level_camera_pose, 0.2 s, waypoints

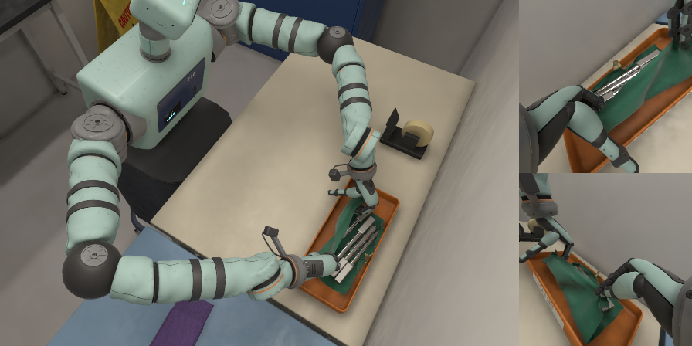R 143 805 275, 29 84 46, 96 -24 -17, 0, tips 9 41 104, 17 37 103, 1 43 108. L 222 843 410, -34 94 -3, -78 -26 57, 46, tips 15 26 96, 16 -32 94, 4 -33 92. Base. Camera 883, -1 85 52, 100 1 0
R536701319529584546596476483000t500500500i500500500m500500500 L556711353466594497422474557046t500500500i500500500m500500500 B500500500

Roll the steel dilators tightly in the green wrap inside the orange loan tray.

Rt505515494i499491496m503489494 L556710354467594498422474557046
